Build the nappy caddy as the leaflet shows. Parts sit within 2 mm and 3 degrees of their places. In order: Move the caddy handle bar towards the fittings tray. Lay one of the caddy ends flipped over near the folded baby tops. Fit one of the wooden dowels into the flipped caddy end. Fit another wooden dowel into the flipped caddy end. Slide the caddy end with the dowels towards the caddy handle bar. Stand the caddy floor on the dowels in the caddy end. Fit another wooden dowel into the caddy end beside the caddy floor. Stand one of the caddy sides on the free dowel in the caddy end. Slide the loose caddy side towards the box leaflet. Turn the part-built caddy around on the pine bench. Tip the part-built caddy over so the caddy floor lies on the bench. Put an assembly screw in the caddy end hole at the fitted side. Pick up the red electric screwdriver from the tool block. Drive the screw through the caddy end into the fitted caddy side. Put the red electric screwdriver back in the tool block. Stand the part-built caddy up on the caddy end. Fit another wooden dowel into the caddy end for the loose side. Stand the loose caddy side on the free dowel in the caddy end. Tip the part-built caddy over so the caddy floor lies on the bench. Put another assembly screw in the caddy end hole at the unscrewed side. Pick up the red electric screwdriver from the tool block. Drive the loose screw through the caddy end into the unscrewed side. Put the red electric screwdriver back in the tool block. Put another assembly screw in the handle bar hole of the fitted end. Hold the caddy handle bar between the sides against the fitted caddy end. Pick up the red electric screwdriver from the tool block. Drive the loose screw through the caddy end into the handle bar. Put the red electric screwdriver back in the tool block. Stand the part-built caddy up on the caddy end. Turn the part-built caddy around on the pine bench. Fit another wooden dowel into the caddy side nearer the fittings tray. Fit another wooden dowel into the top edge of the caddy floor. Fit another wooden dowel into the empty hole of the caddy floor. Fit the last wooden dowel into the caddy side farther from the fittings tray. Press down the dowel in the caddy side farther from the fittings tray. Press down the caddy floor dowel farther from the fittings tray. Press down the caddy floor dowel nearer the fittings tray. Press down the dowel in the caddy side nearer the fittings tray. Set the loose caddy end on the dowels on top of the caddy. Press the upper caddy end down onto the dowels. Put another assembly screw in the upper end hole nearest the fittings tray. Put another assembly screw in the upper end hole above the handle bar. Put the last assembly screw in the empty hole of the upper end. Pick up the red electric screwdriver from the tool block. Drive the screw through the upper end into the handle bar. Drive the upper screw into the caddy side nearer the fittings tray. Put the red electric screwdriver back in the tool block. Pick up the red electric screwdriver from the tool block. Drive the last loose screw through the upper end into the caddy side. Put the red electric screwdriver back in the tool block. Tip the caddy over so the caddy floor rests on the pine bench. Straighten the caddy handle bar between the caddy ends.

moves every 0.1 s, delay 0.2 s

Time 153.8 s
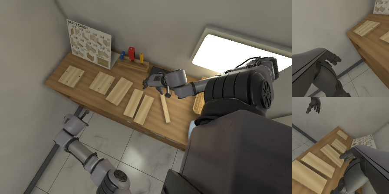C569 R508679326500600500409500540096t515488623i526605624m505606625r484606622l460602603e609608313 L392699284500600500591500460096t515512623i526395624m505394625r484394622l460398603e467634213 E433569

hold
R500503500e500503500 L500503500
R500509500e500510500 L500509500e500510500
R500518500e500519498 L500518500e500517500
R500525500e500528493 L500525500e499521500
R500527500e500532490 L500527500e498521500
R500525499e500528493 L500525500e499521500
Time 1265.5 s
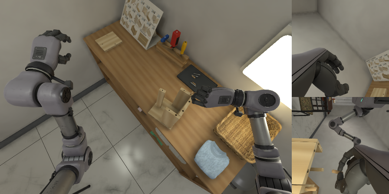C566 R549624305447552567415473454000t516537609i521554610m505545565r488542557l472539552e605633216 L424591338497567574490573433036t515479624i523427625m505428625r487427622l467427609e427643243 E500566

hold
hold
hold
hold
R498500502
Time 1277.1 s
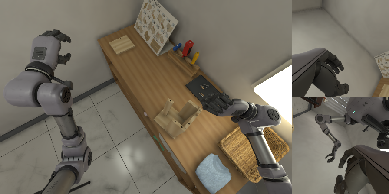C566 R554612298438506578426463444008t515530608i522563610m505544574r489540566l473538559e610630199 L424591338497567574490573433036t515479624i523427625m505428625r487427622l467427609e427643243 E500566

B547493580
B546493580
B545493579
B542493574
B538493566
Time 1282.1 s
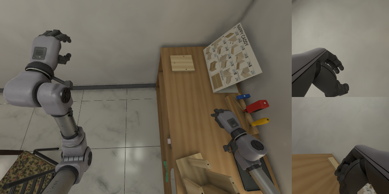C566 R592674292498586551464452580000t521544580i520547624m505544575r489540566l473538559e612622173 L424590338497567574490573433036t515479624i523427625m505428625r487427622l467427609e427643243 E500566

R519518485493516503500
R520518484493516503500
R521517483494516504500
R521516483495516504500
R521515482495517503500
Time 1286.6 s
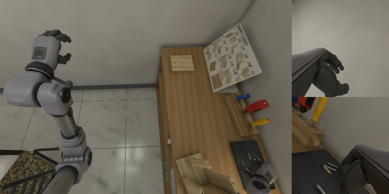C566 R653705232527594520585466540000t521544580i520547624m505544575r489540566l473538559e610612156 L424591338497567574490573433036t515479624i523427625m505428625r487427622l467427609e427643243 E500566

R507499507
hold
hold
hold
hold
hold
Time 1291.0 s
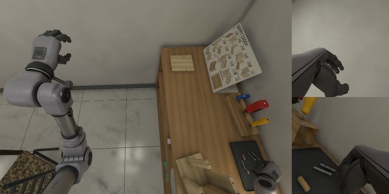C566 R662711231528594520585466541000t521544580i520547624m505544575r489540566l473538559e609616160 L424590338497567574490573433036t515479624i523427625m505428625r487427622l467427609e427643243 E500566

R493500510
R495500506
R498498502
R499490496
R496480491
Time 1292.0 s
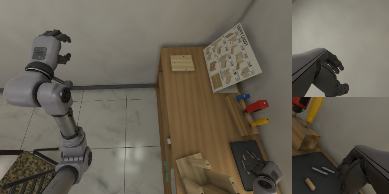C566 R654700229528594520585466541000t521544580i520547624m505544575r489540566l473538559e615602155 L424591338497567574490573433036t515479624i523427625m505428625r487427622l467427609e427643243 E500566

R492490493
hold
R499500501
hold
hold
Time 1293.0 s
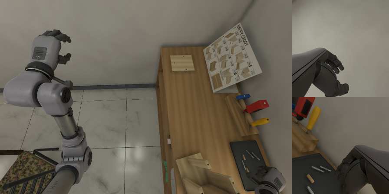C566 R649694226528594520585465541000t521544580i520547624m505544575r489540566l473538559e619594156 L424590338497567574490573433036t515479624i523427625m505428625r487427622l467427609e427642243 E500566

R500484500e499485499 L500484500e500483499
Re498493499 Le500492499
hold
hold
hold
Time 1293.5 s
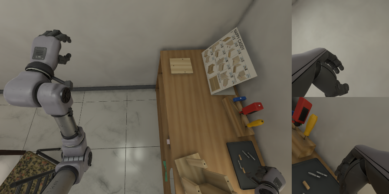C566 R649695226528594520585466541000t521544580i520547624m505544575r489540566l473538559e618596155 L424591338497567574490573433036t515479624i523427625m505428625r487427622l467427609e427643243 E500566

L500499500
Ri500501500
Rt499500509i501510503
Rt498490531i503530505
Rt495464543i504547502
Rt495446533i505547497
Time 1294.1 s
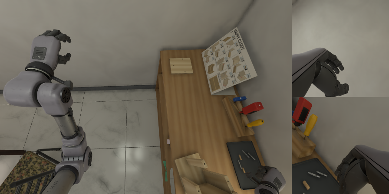C566 R649694226528594520585466541000t521545585i521552626m505544575r489540566l473538559e619595155 L424590338497567574490573433036t515479624i523427625m505428625r487427622l467427609e427643243 E500566

Rt496457515
Rt499474500
Rt500490498
hold
hold
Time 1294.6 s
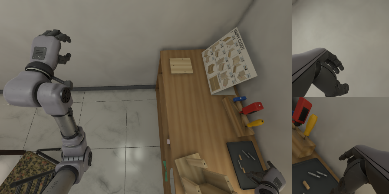C566 R649694226528594520585466541066t515492624i526602625m505544575r489540566l473538559e619595155 L424590338497567574490573433036t515479624i523427625m505428625r487427622l467427609e427643243 E500566

hold
R504503501500506502500t500501500i500498500
R507507501501513505500t500505501i500495500
R507513500500518508500t499508501i499492500
R505517496499521510500t499510501i499493499
R500522490497522512500t500511500
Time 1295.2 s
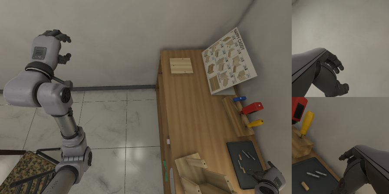C566 R651696226526595518590469530064t516491624i525597627m505544575r489540566l473538559e617600155 L424590338497567574490573433036t515479624i523427625m505428625r487427622l467427609e427643243 E500566

R495525486495521514500t500511496i499495497
R489525484494518514500t500511490i499493493
R487522484494514512500t500511486i499491489
R487518486494511510500t500510487i499491486
R490513489496508507500t500510492i499491490
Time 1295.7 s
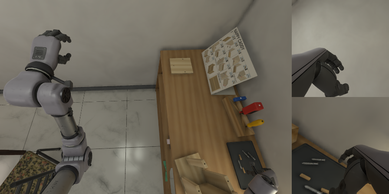C566 R648708219508600505600492497040t515509619i524585622m505544575r489540566l473538559e610610155 L424590338497567574490573433036t515479624i523427625m505428625r487427622l467427609e427643243 E500566

R494507495498504504500t500510497i499490495
Rt500510500i499490499
Rt500511500i499489500
Rt500505500i499495500
Rt501503498i500494497m500500498r500500498l500500499
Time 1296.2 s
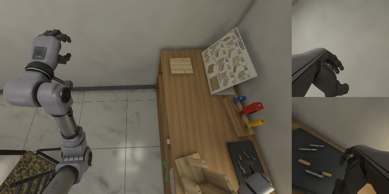C566 R644713216499600501599501489017t515524609i523570610m505544575r489540566l473538559e609613155 L424590338497567574490573433036t515479624i523427625m505428625r487427622l467427609e427643243 E500566

Rt500492500i500499500m500500499r500500499l500499500
Rt500496500i500496500l500500501
Rt500500501m500500501r500500501l500500501
Ri500498500
Rt500505500
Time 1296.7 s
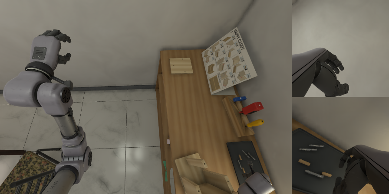C566 R644713216500600500599500489014t515524608i522563609m505544574r489540565l473537560e609613155 L424590338497567574490573433036t515479624i523427625m505428625r487427622l467427609e427643243 E500566

Rt500503499i500497499l500500499
Rt501512495i499488494m500500497r500500498l500500498
Rt499500500i500500501m500499500r500501500l500500499
Rt500499500i500502501m500500501r500500501
Rt500496502i501507503m500500502r500500501l500500501
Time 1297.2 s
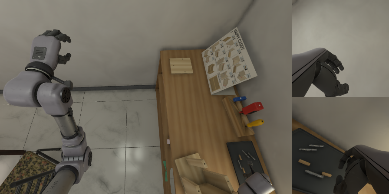C566 R644713216500600500599500489001t516534606i522555606m505544573r489540565l473538559e609613155 L424590338497567574490573433036t515479624i523427625m505428625r487427622l467427609e427643243 E500566

Rt500499501
hold
R500501500
R501507503
R501515507499500500500
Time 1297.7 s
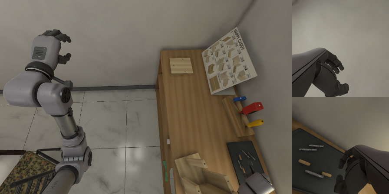C566 R644713216500600500599500489006t515531608i522561609m505543575r489540566l473538559e609613155 L424590338497567574490573433036t515479624i523427625m505428625r487427622l467427609e427643243 E500566

R501520508
R500522507
R500519503
R500515501
R500508500
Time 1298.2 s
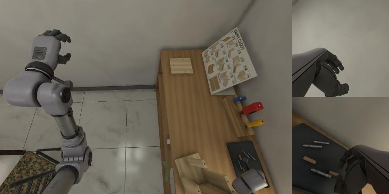C566 R644722218499600499599501489006t515531608i522561609m505543575r489540566l473538559e600624159 L424590338497567574490573433036t515479624i523427625m505428625r487427622l467427609e427643243 E500566

hold
hold
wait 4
Rt500504500i500497500
R500501500t500506500i500496500
Ri500496500
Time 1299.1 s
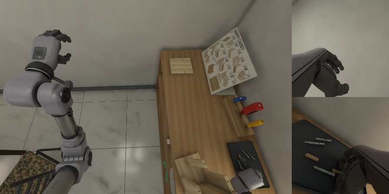C566 R644724219500600500599500489005t515532608i522561609m505543575r489540566l473538559e599626159 L424590338497567574490573433036t515479624i523427625m505428625r487427622l467427609e427643243 E500566

R500501500i500496500
Rt500502501i500496501
Ri500496501
Rt500499500i500500499
Rt501501498i500499498m500500498r500500498l500500499
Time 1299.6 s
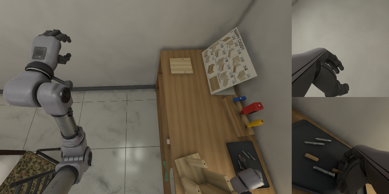C566 R644724219500600500599500489000t515537608i522555610m505543575r489540566l473538559e599626159 L424590338497567574490573433036t515479624i523427625m505428625r487427622l467427609e427643243 E500566

Rt501502498i500498498m500500497r500500497l500500497
Rt501503499i500496499
Rt500503499i500497499m500500497r500500497
Rm500500497r500500497l500500498
Ri500497499m500500497l500500498
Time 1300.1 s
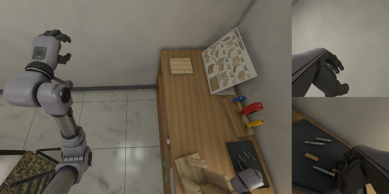C566 R644724218500600500599500489000t516537607i522554609m505544571r489540563l473538557e599626159 L424590338497567574490573433036t515479624i523427625m505428625r487427622l467427609e427643243 E500566

R500498500m500500497r500500497l500500498
R500495500m500500497l500501498
R500492500
R500490500t501504499m500500497r500501498l500501498
R500486500
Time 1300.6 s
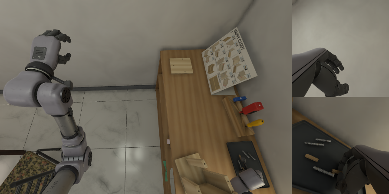C566 R644723218500600500599500489000t515537607i521554609m505544567r489540559l473538554e600625159 L424590338497567574490573433036t515479624i523427625m505428625r487427622l467427609e427643243 E500566

R500479500
R501479500
R500488500
hold
R499500500
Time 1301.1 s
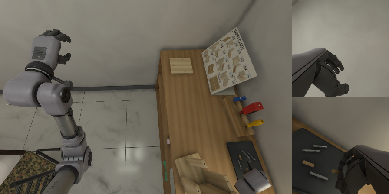C566 R644714219500600500599500489000t515538608i522554609m505544565r488541558l473539552e607617157 L424590338497567574490573433036t515479624i523427625m505428625r487427622l467427609e427643243 E500566

hold
hold
hold
R497495516501497500500
R495488533502494500500
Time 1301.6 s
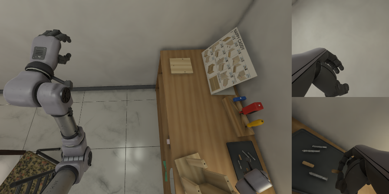C566 R644714219500600500599500489000t515538608i522554609m505544565r488541558l473539552e607616157 L424590338497567574490573433036t515479624i523427625m505428625r487427622l467427609e427643243 E500566

R492480549504491500500
R491475555504490500500
R489472557504489500500
R487469558504488500500
R487467554504488499500
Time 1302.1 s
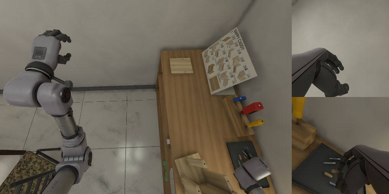C566 R641704242499600505600500504000t515538608i522554609m505544565r488541558l473539552e610619165 L424590338497567574490573433036t515479624i523427625m505428625r487427622l467427609e427643243 E500566

R486464552504488499500
R485462550505487499500
R484460550505487498500
R484458546504487498500t501503499i500496497m500501500r500501500l500501500
R482457544504487497500
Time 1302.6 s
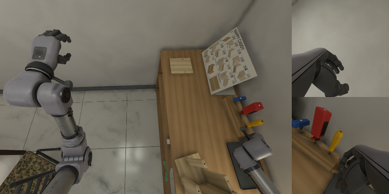C566 R634685269500599512597497526000t515538608i522554609m505544565r488541558l473539552e613622176 L424590338497567574490573433036t515479624i523427625m505428625r487427622l467427609e427643243 E500566

R482454543504486497500
R481453540505486496500
R480449538505485495500
R480448535505485495500
R479448532505486495500
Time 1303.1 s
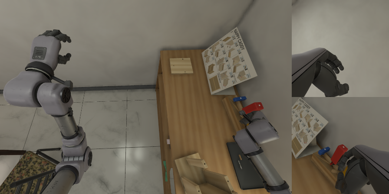C566 R625661291502598520587488548000t515538608i522554609m505545565r488542557l472540552e614625188 L424590338497567574490573433036t515479624i523427625m505428625r487427622l467427609e427643243 E500566

R479446530505485494500
R478445528506485493500
R478445526506484492500
R476444524507484492500
R475445522507484491500
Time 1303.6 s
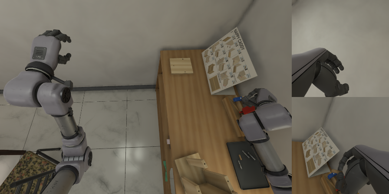C566 R614633307507595530569474567000t515538608i522554609m505545565r488542557l472540552e612628202 L424590338497567574490573433036t515479624i523427625m505428625r487427622l467427609e427643243 E500566

R474444521508484491500
R473445520508483490500
R472444519509483490500
R470447519510483490500
R468448520511483490500
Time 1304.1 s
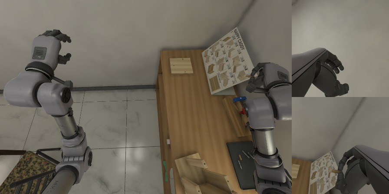C566 R601605318512589545541455579000t515538608i522554609m505545565r488542557l472540552e602633224 L424590338497567574490573433036t515479624i523427625m505428625r487427622l467427609e427643243 E500566

R466451520511483490500
R463452521511484491500
R461455520511484492500
R462460518511486493500
R464464516510488493500
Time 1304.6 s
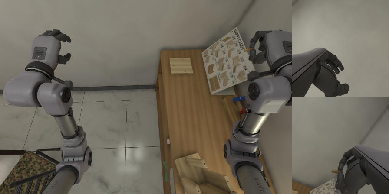C566 R584579329510577563509436576000t515538608i522554609m505545565r488542557l472540552e580632250 L424590338497567574490573433036t515479624i523427625m505428625r487427622l467427609e427643243 E500566

R471472513508491495500
R479481508506493497500
R489490504
hold
hold
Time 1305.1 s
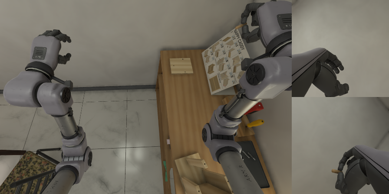C566 R570566336506567574492427568000t515538608i522554609m505545565r488542557l472540552e563628262 L424590338497567574490573433036t515479624i523427625m505428625r487427622l467427609e427643243 E500566

hold
hold
hold
B496503498
B489507496
B482512493
